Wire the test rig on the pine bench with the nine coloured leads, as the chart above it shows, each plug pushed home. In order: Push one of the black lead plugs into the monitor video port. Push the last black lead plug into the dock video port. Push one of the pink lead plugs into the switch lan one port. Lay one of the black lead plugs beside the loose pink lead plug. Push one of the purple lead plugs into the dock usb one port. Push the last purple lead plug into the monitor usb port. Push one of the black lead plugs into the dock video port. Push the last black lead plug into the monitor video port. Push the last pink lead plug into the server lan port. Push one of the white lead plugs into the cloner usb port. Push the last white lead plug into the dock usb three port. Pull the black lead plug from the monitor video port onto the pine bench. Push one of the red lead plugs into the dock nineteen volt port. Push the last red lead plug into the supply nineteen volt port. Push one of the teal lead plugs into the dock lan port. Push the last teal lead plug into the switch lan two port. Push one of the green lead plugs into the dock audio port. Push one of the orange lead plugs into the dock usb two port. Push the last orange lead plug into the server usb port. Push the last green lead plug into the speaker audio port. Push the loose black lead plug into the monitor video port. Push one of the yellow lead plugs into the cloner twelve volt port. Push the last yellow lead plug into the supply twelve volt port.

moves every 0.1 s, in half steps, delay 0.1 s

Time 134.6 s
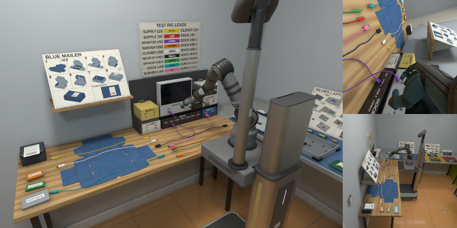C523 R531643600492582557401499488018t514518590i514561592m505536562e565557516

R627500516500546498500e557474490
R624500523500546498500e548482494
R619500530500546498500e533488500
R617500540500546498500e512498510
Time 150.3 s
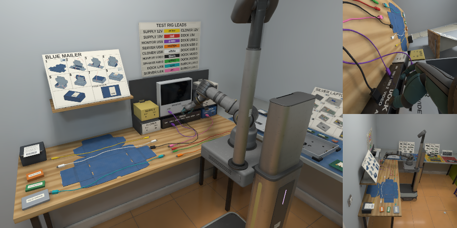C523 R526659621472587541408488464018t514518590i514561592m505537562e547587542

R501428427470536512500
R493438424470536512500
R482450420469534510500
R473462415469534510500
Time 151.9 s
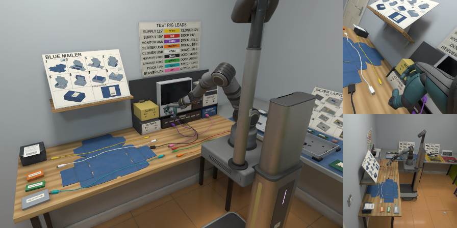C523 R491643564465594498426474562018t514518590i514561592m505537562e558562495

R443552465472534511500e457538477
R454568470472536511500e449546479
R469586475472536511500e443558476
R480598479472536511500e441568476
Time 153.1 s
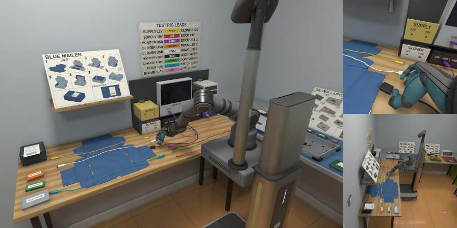C523 R477683552445582483471500596018t514518590i514561592m505537562e536590487

hold
hold
hold
hold
R489506498
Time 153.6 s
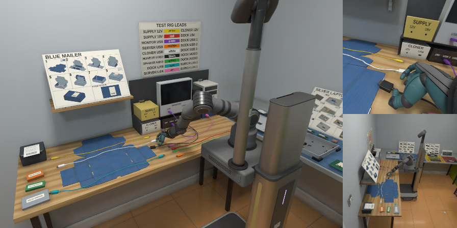C523 R477684552445582484471500596018t514518590i514561592m505537562e536590487

R479514496500498500500
R473522495
R475526496
R483528497
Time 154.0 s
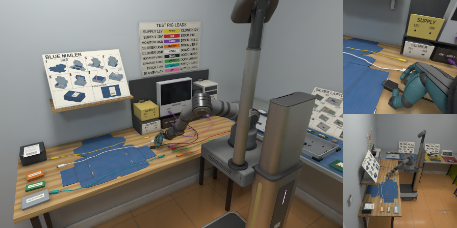C523 R473687551445582483470500596018t514518590i514561592m505537562e535594488

R489526498498500498500
R496520499
R500514502
R500508502
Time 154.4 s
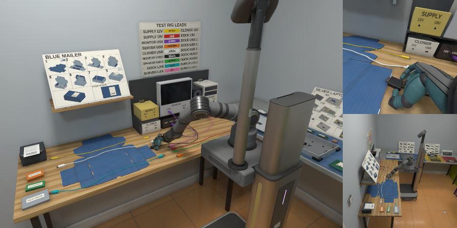C523 R471691551446582483471501596018t514518590i514560591m505537562e533597489

Rt500499500
R500506500500500500500i499501500
Ri499501501
Rt499500501i499502501
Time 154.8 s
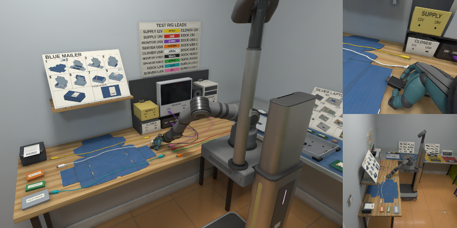C523 R471691551445582483470500595018t514518590i514560591m505537562e533597489

Rt500502501i500499501
Rt500505501i500496501
hold
Ri500496501
Rt499503500i500496501
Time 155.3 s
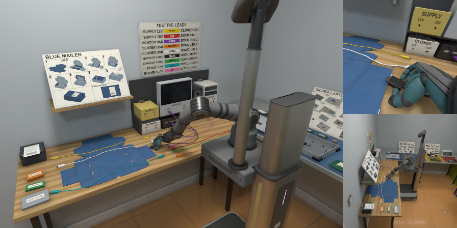C523 R471691551445582483470501595013t515521591i514557591m505537562e533597489

Rt499498500i501496501
Ri500495501
Ri500495501
R502504500i500498500
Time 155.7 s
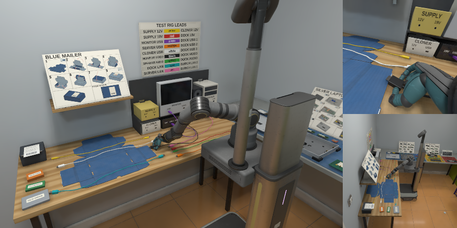C523 R471691551445582483471500596012t515520591i515553591m505537562e533597489

Rt500509498i501494497m500500499
Rt501517493i503487492m500500497
Rt502523490i504483488
R502502502t501521490m500500497
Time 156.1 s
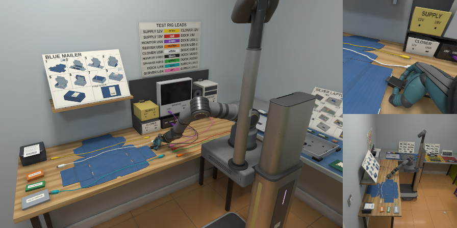C523 R471691551445582483470500595009t516522590i515551591m506537560e533597488

R502488502t501522489i504480488m500500497
R503470504500502500500t501522488e509478494
R508446511500506500500t501520489i504481488m500500497
R518428519500512500500t500515492i503484490
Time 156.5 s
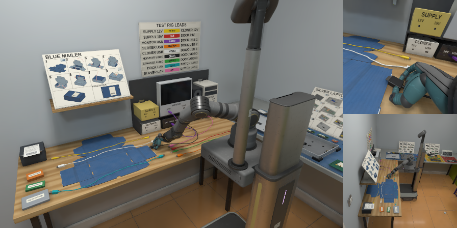C523 R471688551445582483471500596008t516523591i515552592m506537557e535594488

R530412531500518500500t499511495i502488493m500500498
R540402544500522500500t499509495i502489494m500500498
R550398552500526500500t499510494i502488493m500500498
R555402559500530500500t500513493i503486491
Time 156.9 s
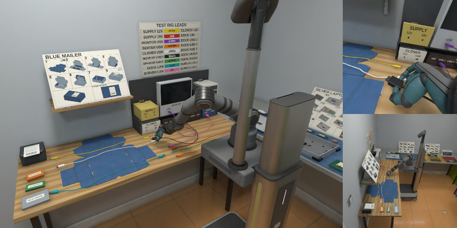C523 R476673557444582489481500598008t516523591i515552592m506537554e541579490

R562416564500534500500t500515492i503484490m500501499
R569434567500538500500t501517491i504482488m500501499
R573454570500540500500t501519490i505481487
R578470571500542500500t501521488i505479485
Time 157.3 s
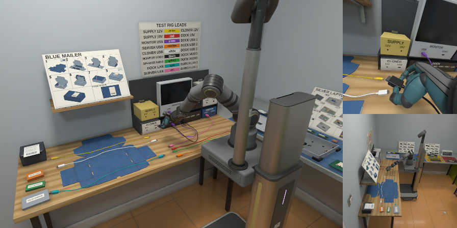C523 R488659568443582501502500600009t516523591i515552592m506538553e549570492

R580486575500544500500
R585494576500546500500t501519489i505481486
R585498578500546500500t500517490i504482488
R585500578500546500500t500513493i503486491m500500499
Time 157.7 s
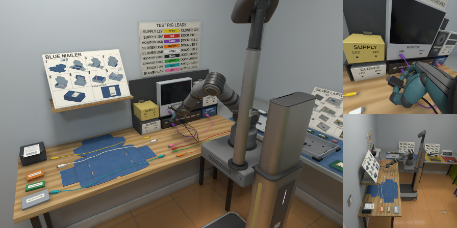C523 R502656582445582516529501596009t516524591i515552592m506538553e548571493

R585500578500546500500t499509495i502489494
R585500578500546500500
R585500578500544500500
R583500579500544498500e479516544
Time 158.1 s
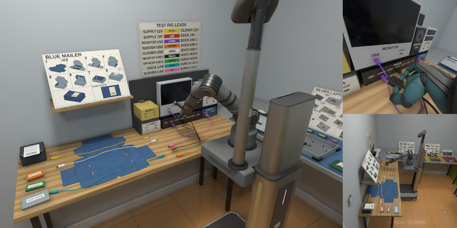C523 R517656596451582530554501584009t516524591i515552592m506538552e544574498

R576502582500544498500e479520553
R564504584502544498500t499510495i502488493m500500501e476526559
R543508584502542500500t499509496e474536561
R525510581502538500500e474542561
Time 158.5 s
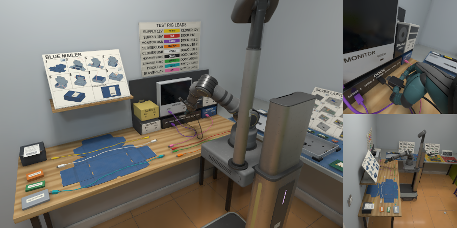C523 R530657610462582542574500567009t515524591i515552592m506538552e540578508

R506510568500530500500t500510495i503488493e479542554
R496508556500522500500t500513494i503486492e484538546
R490506545500512500500t500515492i503484490e490530536
R489504539500506500500t501517491i502482488
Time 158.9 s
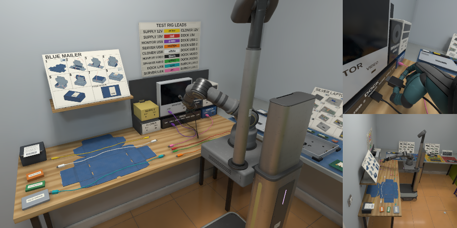C523 R531658622470582549585500552009t515524591i517552592m506538553e537585517

R488504533t502519490i502481487
R488502526t502515493i501484490
R491502516t501510495i501488493m500500499
R495500509500500502500t501509496i502489494
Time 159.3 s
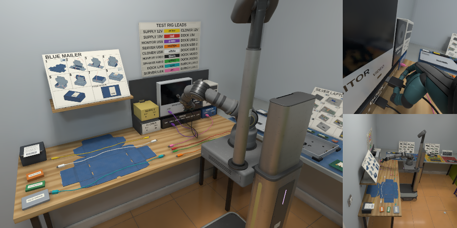C523 R529659628471582549586500551009t515524591i516552592m506538553e537587521

hold
hold
hold
hold
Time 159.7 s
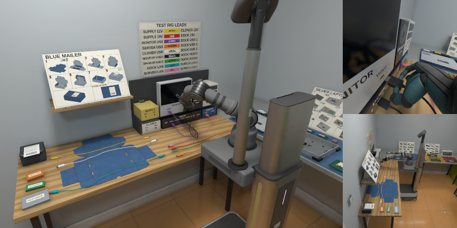C523 R529659628470582549586501551009t515523591i517552592m506538552e537587522

R497500507500498498500
R494500513
R491500518497498496500
R493500518
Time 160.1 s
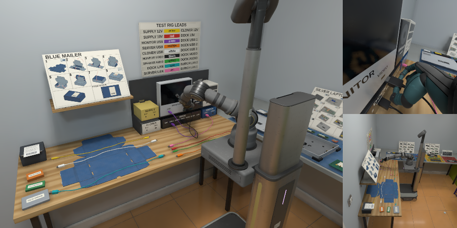C523 R528659630471582549586500552009t515524591i517552592m506538552e537588523

R493500516
R494500513
R495498509
Rt503511495i500487492m500500501
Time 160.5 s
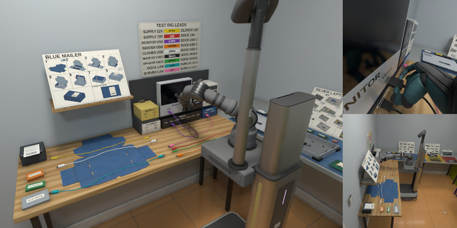C523 R527659632472583548586500552009t513524591i517552592m506538552e537589525

Rt504513493i501485490
Rt505515492i503483489
Rt504518491i504481488
Rt505520489i505480486
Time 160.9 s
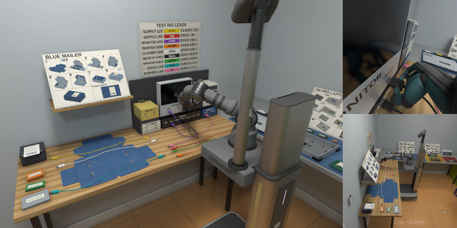C523 R527659632471583548586500552009t514524591i515552592m506538553e537589525

Rt504521489i505479485
R500500500
R504500497
R505500493
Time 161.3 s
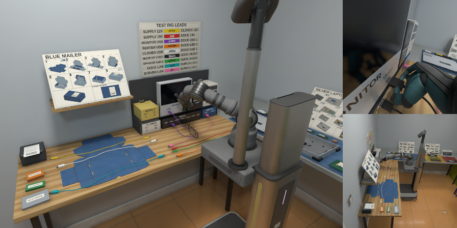C523 R527659632471583548585500552009t514524591i515552592m506538553e537589525

R507500493
R505498493t502517491i504483489
Rt501513493i503487492m500500499
Rt500510495i502490494
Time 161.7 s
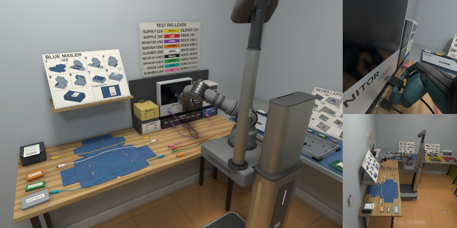C523 R527659630471583548586500552009t517523591i515551592m506538553e537588524

R502500500
hold
hold
hold
hold
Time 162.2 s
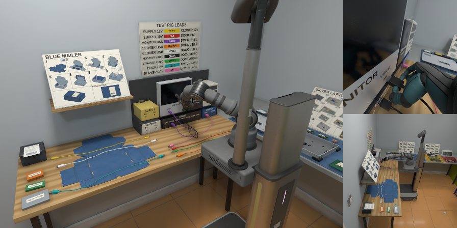C523 R527659630471583548586500552009t517523591i515552592m506538552e537588524

hold
R500500502500496500500
R501500504500492500500
R501500506498490500500
R499500508498492500500
R498500511t498509495m500500501
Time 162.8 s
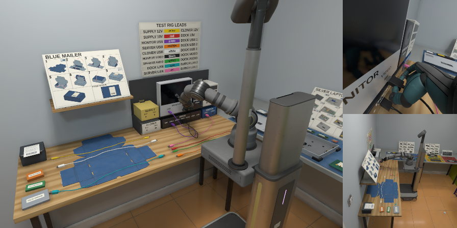C523 R527659631469583546583500556009t517523591i515552592m506538552e538587525

R494498513
hold
R497498507500498500500t499510495i502488494
Rt501512494i503486492
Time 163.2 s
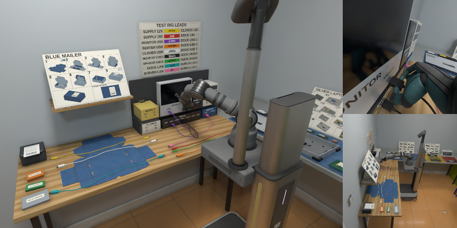C523 R527659632469583546583500556009t515523591i515552592m506538553e538588526

Rt501515493i503484491
Rt502517492i504482489
Rt502519490i504481487
Rt502521488i504479485
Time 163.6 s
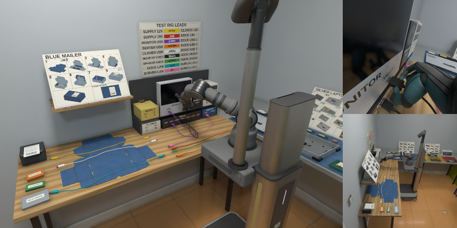C523 R527659632469583545582500557009t515523591i515552592m506538553e538587526

hold
hold
R499500504500502500500
R497500505502504500500
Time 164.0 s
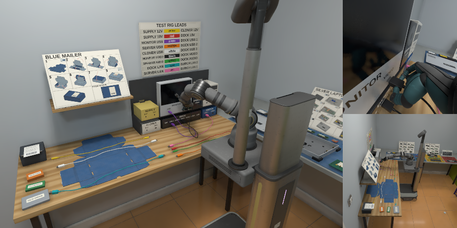C523 R526659632469583545582500557009t515524591i515552592m506538553e538587526

R495500507502508502500
R494500509502510502500
R492500512502512502500
R490500514502512502500
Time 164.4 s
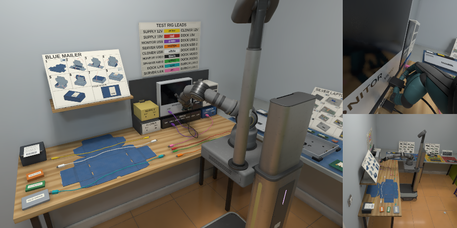C523 R526659633471583548585500552009t514524591i515552592m506538553e537590526

R490498514504510501500
R489498516502508502500
R489498516502506502500
R492500514502506502500
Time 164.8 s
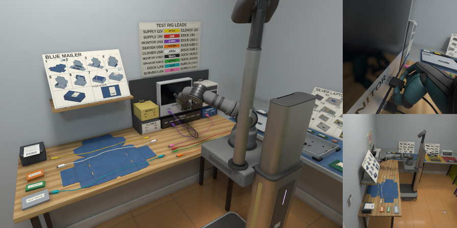C523 R525659634474582551588499547009t513524591i515553592m506538553e536592527

R492500514
hold
hold
R495500507
R498500502t504516492i504483490
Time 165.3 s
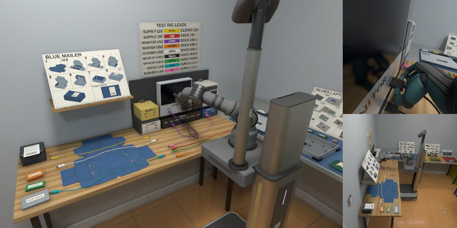C523 R525659634474581552589499545009t512524591i515553592m506538553e536593527

R500500500t501506498i501494498
R500502498t500499500i500501500
Rt500498500
Rt500497500i500502500
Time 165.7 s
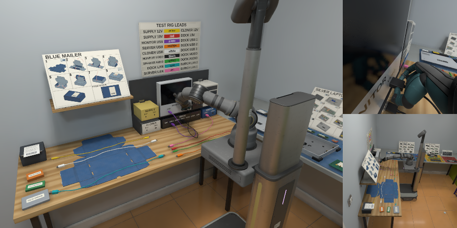C523 R525659634474581552589499546010t512524591i514554593m506538553e536593526

R502500500t500497500i500502500
Rt499494500i499507499m500500501
Rt501497500i499507499m500499505
Ri499504499m500498506
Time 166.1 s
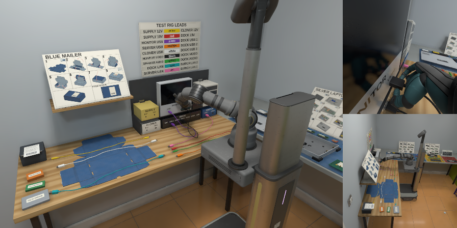C523 R525659634474581552589499546017t512519591i514559592m506538553e536593526

Rm500499506
R502496502t501500500i500499500m500500505
R504484497
R505468493t501497500i500502500
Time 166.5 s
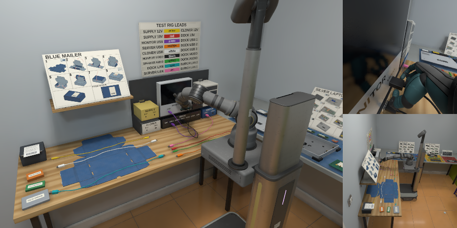C523 R525659633474581552589499546018t513518591i514561592m506536560e536592526

R509448482500496500500t499492500i499508500m500500502
R515438471500490500500t499487505i499514506
R522440453500480500500t499485510i499516511
R527454436500470500500t500490509i500511509
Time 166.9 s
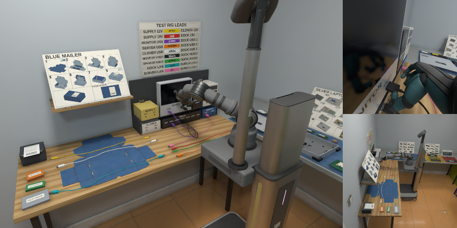C523 R527650630472581551587499549032t513509594i513571596m506536563e538583519

R529466424500462500500
R528476416498458500500t500498502
R519482413498454498500
R509486413498454498500t500499500
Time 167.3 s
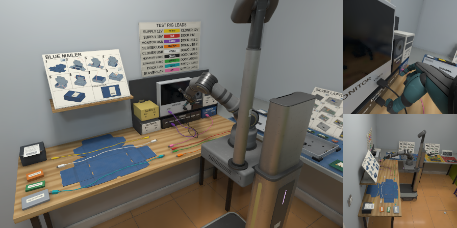C523 R531644616461581544574499568044t513501601i513579602m506536563e547569507

R495490414500452498500
R485494413498454500500
R474500413498452500500
R468504414498452500500
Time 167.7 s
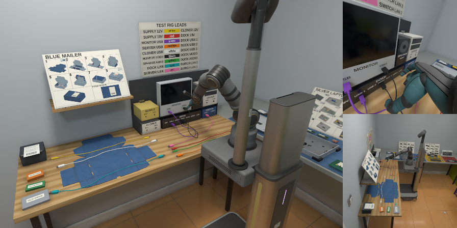C523 R530642600451581530551499586045t513500601i513579602m506536563e558561498

R465512419500452500500
R464520423500452500500
R461530430498454500500
R458538436498452500500e504496509
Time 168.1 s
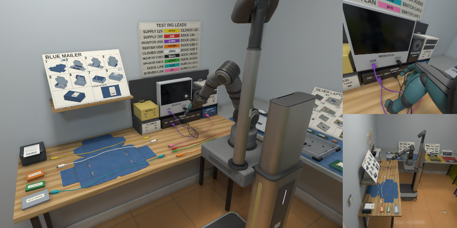C523 R523645585444582515524499597045t513500601i513579602m506536563e565558495

R455546443498452500500
R456554445500452498500
R454560449500452500500
R453564452498452500500
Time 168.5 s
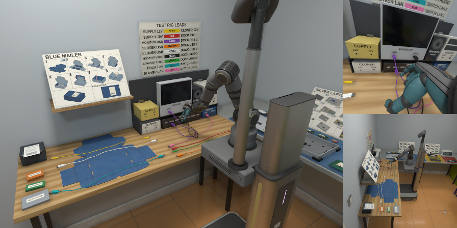C523 R515653573443582498495499600045t513500601i513579602m506536563e560560498

R455568453498452500500e430548519
R460572456498452500500e426558517
R470580459498454500500e422570518
R478584465498456500500e427576525
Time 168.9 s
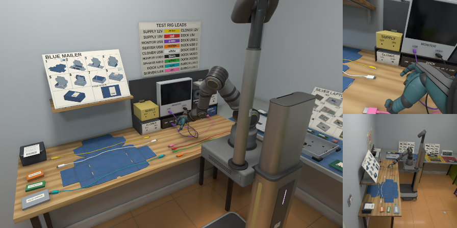C523 R507665564446582481466499594045t513500601i513579602m506536563e547570501

R487580472498462500500e438574527
R490570479500468500500e450568525
R496556489500480500500e463554521
R499542496500488500500e475542517
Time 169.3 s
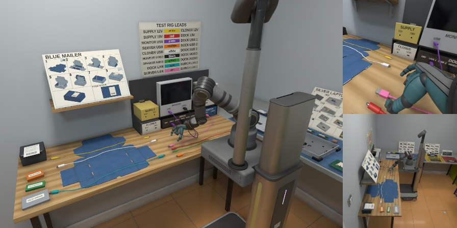C523 R505679559452582469446500584045t513500601i513579602m506536563e537582505

R502526500e486526511
R502512502e495512505
Re498504500
hold
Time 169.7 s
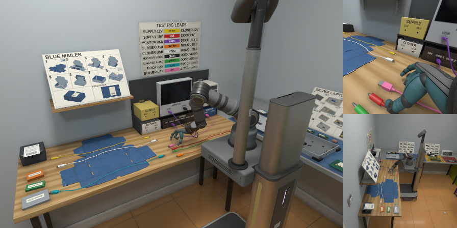C523 R505684558453582467443500582045t513500601i513579602m506536563e536585506

R500498502
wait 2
R489504504
R475508508
R463514511
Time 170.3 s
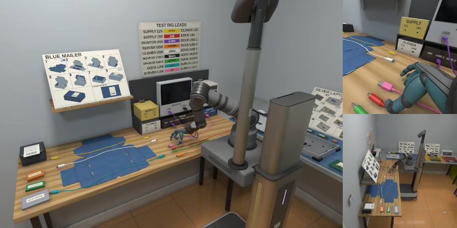C523 R503684558453582467443500582045t513500601i513579602m506536563e535586507

R463518511500498500500
R475522508
R489522504t500502498i500497497
R498516500t500504500i500496500m500500499
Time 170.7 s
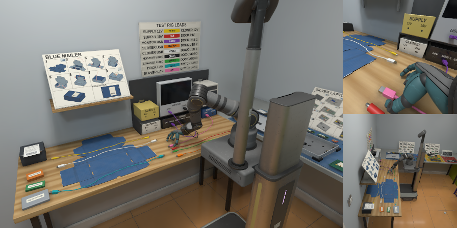C523 R498687560453582467442500582045t513500601i513579602m506536563e534589508

R501510496t500511500i500489500m500500498
R500508498t499503495i500497495m499500500
R496510499t499509499i500492499m500500499
R494510501t500519497i501482497m500500498
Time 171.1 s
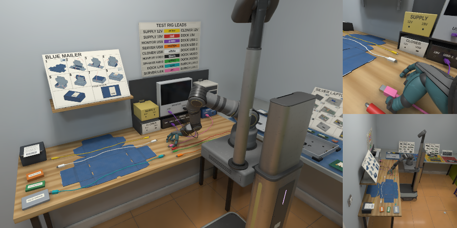C523 R497689560453582467443500582036t514505598i513572599m505536562e533590508

R494508503t501529493i503473492
R498512498t501526492i503475491m500500497
R500510498t500517492i502486491m500500497e497508492
R503504495t499493497i499506498m500500503e498504490
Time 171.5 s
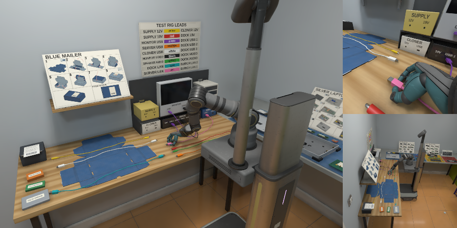C523 R496690560453582467443500582003t516527594i515550593m505537559e533591508

R505502493t499495495i499506497e498504490
R505500495t498489497i498511498
R505500495t499494498i499505499
R505500495t499495501i499504501
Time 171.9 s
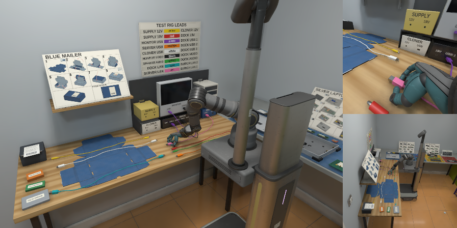C523 R497691559453582467443500582014t514521590i514559591m505536562e533592507

R505500493t500499501i500501501m500500501
hold
hold
hold
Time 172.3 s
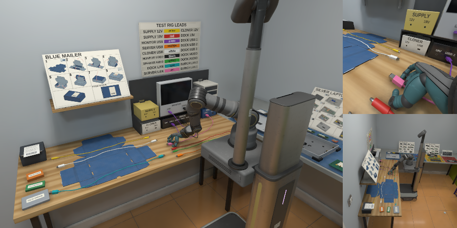C523 R498691558453582467443500582018t514518590i514561591m505537562e533591506

R500500502t500502500i500497500
Rt500504499i500496499m500500499
Rt500510497i501491496m500500498
Rt501515495i502487494m500500497
